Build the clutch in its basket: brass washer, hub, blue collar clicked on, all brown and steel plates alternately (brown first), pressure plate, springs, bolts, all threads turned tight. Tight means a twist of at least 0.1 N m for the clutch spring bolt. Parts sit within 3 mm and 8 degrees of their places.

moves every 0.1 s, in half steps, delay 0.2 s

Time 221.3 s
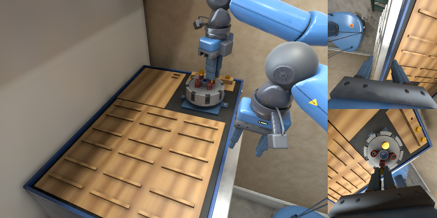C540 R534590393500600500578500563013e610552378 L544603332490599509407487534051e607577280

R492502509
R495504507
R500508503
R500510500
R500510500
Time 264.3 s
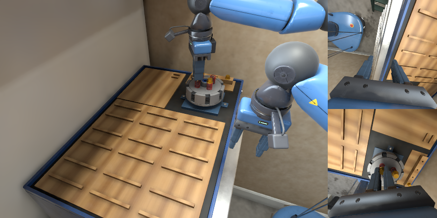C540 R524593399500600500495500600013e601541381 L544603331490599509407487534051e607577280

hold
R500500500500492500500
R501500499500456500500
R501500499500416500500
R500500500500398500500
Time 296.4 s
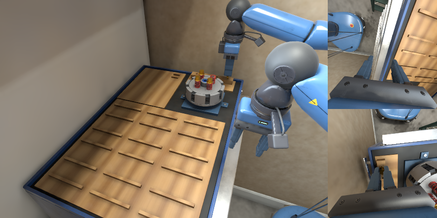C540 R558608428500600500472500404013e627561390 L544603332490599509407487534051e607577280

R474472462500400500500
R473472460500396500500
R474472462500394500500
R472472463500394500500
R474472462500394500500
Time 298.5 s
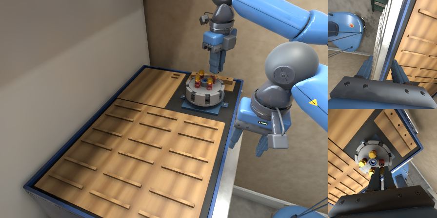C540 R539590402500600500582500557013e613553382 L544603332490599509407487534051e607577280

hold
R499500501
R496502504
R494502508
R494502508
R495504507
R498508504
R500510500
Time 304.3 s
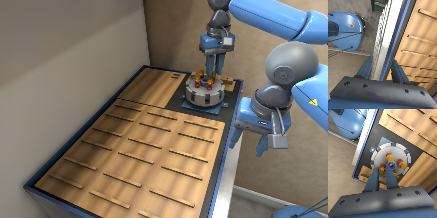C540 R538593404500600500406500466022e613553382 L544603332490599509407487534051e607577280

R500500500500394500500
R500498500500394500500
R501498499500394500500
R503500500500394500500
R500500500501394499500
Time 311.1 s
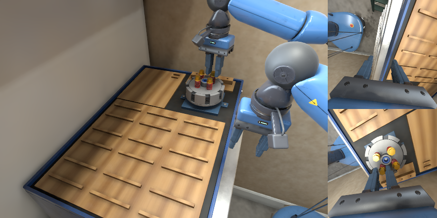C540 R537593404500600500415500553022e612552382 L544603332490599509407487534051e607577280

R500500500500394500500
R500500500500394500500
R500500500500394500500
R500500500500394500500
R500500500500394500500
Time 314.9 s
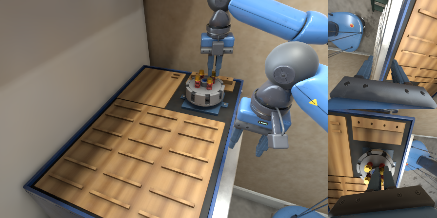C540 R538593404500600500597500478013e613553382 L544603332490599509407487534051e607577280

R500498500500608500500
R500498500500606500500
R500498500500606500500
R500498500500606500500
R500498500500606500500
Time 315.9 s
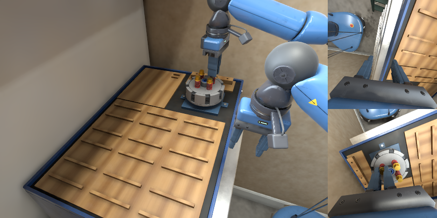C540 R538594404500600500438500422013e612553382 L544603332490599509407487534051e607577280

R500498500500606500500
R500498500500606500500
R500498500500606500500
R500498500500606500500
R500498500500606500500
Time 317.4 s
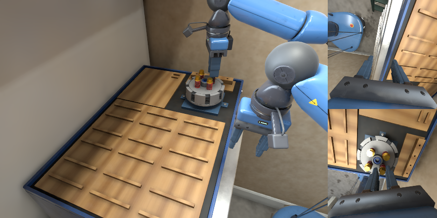C540 R537593404500600500502500600022e612552382 L544603332490599509407487534051e607577280

R501500499500398500500
R500500500500394500500
R500500500500394500500
R500500500500394500500
R501500499500394500500
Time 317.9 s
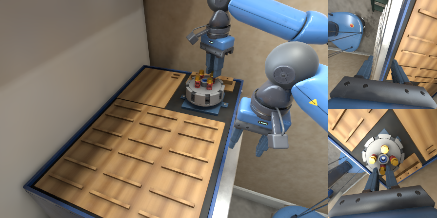C540 R538594404500600500435500576022e612552382 L544603332490599509407487534051e607577280

R501500499500394500500
R500500500500394500500
R500498500500394500500
R500498500500394500500
R500500500500394500500
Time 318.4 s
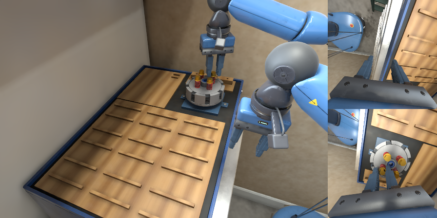C540 R538594404500600500401500485022e613553382 L544603332490599509407487534051e607577280

R500500500500394500500
R501500501500392500500
R501498501500394500500
R501498499500394500500
R501498499500394500500
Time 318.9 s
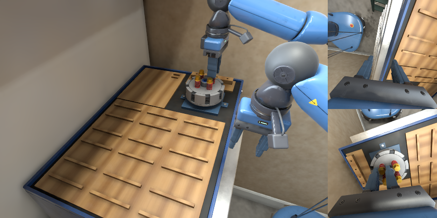C540 R537594404500600500460500408022e613553382 L544603332490599509407487534051e607577280

R500500500500394500500
R500500500500394500500
R500500500500394500500
R500500500500394500500
R500500500501394501500
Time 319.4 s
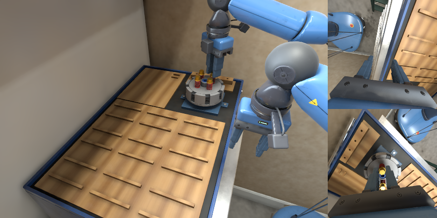C540 R538594404500600500556500417022e612553382 L544603332490599509407487534051e607577280

R500498500501394501500
R501498499500394500500
R500498500500394500500
R500500500500400500486
R500500500500438500500
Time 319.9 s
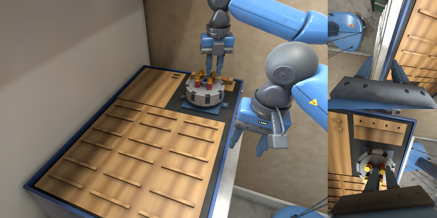C540 R538593404500600500600500503022e613553382 L544603332490599509407487534051e607577280

R500500500500478500500
hold
hold
hold
hold
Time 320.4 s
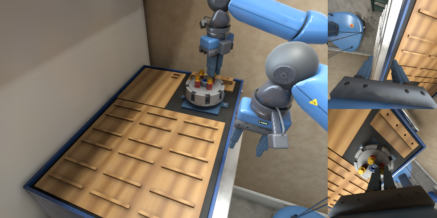C540 R538594404500600500587500549013e612552382 L544603332490599509407487534051e607577280

R500500500500500500504
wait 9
R500500500500546500500
R500500500500590500500
R500500500501604499500
R500500500501606499500
R500500500500606500500
R500500500500606500500
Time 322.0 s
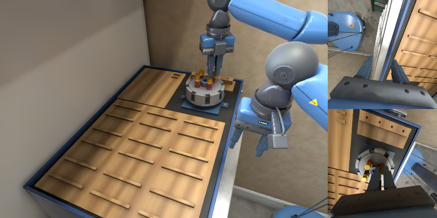C540 R538594404500600500600500498013e612552382 L544603331490599509407487534051e607577280

R501500499500606500500
R501500499500606500500
R500500500500606500500
R500500500500608500500
R500500500500606500500
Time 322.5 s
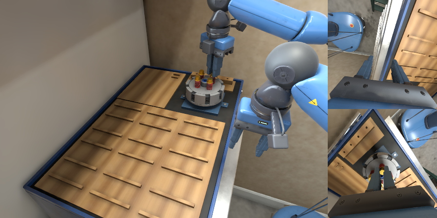C540 R538594404500600500552500414013e612553382 L544603332490599509407487534051e607577280

R500500500500606500500
R501500499500606500500
R501500499500606500500
R501500499500606500500
R501500499500608500500
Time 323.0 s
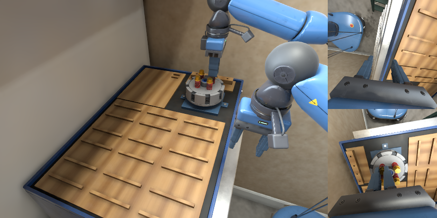C540 R538594404500600500455500411013e612553382 L544603332490599509407487534051e607577280

R501500499500608500500
R499500499500606500500
R499500499500606500500
R499500499500606500500
R500500500500606500500
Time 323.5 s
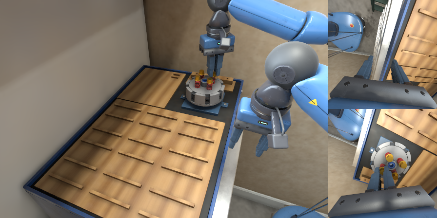C540 R538594404500600500400500490013e612553382 L544603332490599509407487534051e607577280

R500500500500606500500
R500500500500606500500
R499500499500606500500
R499500499500608500500
R499500499500600500510
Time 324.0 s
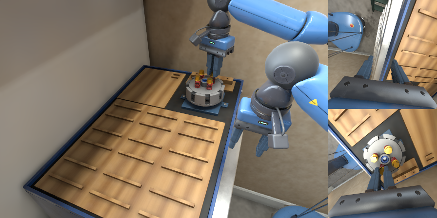C540 R538594404500600500438500579013e613553382 L544603331490599509407487534051e607577280

R500500500500562500509
hold
hold
R500500500500500500500
hold
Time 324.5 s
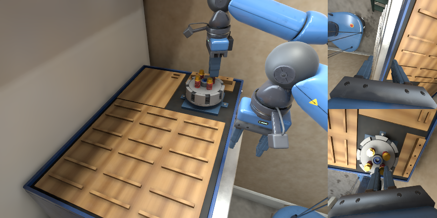C540 R538594404500600500502500600014e613553382 L544603332490599509407487534051e607577280

R500498500500492500500
R500498500500456500500
R501500499500416500500
R501500499500396500500
R500500500500394500500
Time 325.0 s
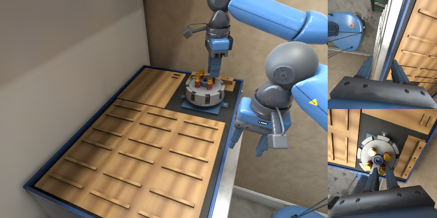C540 R537594404500600500488500599022e612552382 L544603332490599509407487534051e607577280

R500498500500394500500
R500498500500394500500
R500500500500394500500
R500500500500394500500
R501500499500394500500
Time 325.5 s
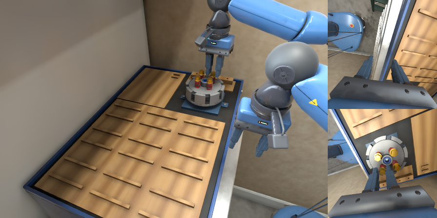C540 R537594404500600500410500544022e612553382 L544603332490599509407487534051e607577280

R501500499500394500500
R500500500500394500500
R500498500500394500500
R500498500500394500500
R500500500500394500500
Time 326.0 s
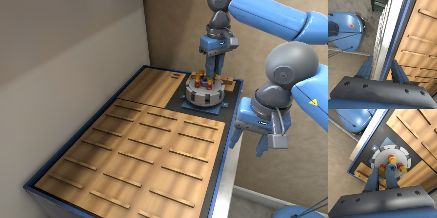C540 R537594404500600500415500448022e613553382 L544603332490599509407487534051e607577280

R500500500500394500500
R501500501500394500500
R501498501500392500500
R501498499501392499500
R501500499501394499500
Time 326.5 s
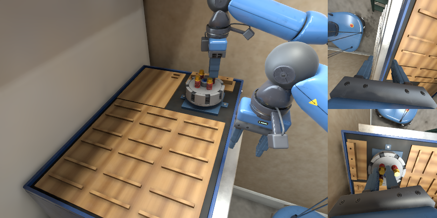C540 R537594404500600500498500400022e613553382 L544603332490599509407487534051e607577280

R500500500500394500500
R500500500500394500500
R500500500500394500500
R500500500500394500500
R500498500500394500500
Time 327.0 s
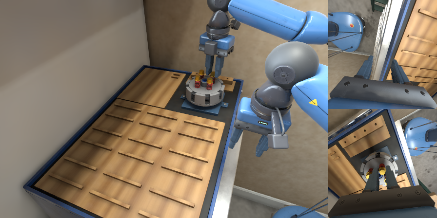C540 R538594404500600500584500445022e612553382 L544603331490599509407487534051e607577280

R500498500500394500500
R501500499500402500478
R501500499500438500500
hold
hold
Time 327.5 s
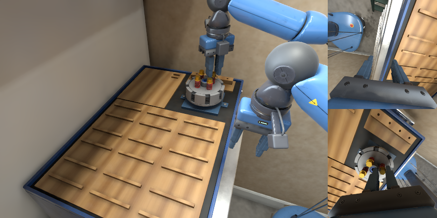C540 R537594404500600500592500540022e612553382 L544603332490599509407487534051e607577280

hold
hold
hold
hold
R500500500499544501500
R499500501499590501500
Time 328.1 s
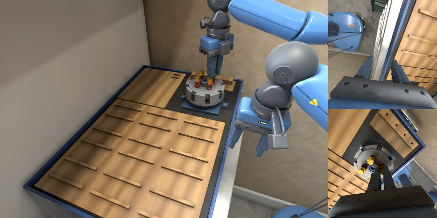C540 R538594404500600500588500548013e612553382 L544603332490599509407487534051e607577280

R500500500500606500500
R500500500500608500500
R500500500500608500500
R500500500500608500500
R500500500500606500500
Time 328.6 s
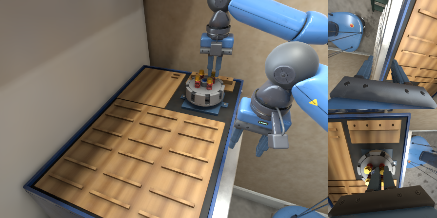C540 R538594404500600500594500467013e613553382 L544603331490599509407487534051e607577280

R500500500500606500500
R500500500500608500500
R500500500500608500500
R500500500500608500500
R500500500500608500500
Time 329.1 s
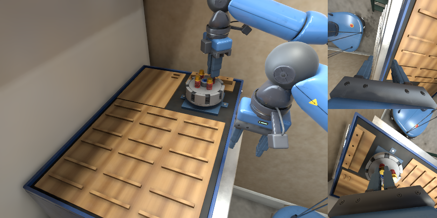C540 R537594404500600500521500402013e612553382 L544603332490599509407487534051e607577280

R501500499500608500500
R501500499500608500500
R501500499500608500500
R501500499500608500500
R501500499500608500500
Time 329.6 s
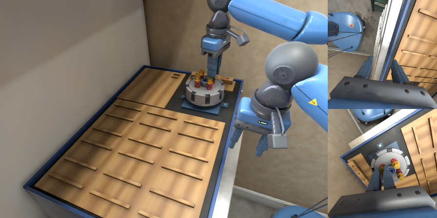C540 R537594404500600500428500431013e613553382 L544603332490599509407487534051e607577280

R501500499500608500500
R499500499500608500500
R499500499500604500500
R499500499500584500500
R499500499500562500500
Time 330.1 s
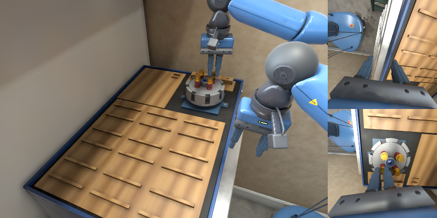C540 R538594404500600500403500526013e612553382 L544603332490599509407487534051e607577280

R499500499500552500500
R499500499499550501500
R499500499499552501500
R500500500500548500500
R500500500500530500500
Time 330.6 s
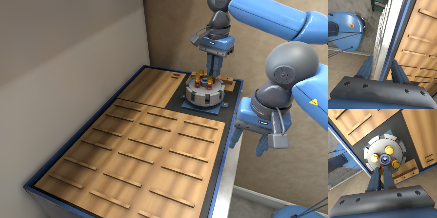C540 R538594404500600500432500573013e612553382 L544603332490599509407487534051e607577280

R500500500500514500500
hold
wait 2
R500500500500500500511
hold
R500500500500502500500
